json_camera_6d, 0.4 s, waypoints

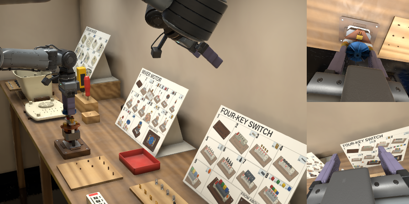R 154 -130 1190, 66 51 55, 42 37 -83, 94. L -339 30 1667, 0 95 31, 45 27 -85, 55. Base. Camera 720, 0 -95 -31
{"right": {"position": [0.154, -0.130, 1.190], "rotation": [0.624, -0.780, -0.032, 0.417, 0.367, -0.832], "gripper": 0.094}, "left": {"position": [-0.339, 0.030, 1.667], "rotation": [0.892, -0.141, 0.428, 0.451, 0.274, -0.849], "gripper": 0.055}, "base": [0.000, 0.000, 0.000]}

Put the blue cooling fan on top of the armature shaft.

{"right": {"position": [0.154, -0.130, 1.190], "rotation": [0.624, -0.781, -0.032, 0.417, 0.367, -0.831], "gripper": 0.094}, "left": {"position": [-0.339, 0.034, 1.668], "rotation": [0.892, -0.141, 0.429, 0.452, 0.273, -0.850], "gripper": 0.044}, "base": [0.000, 0.000, 0.000]}
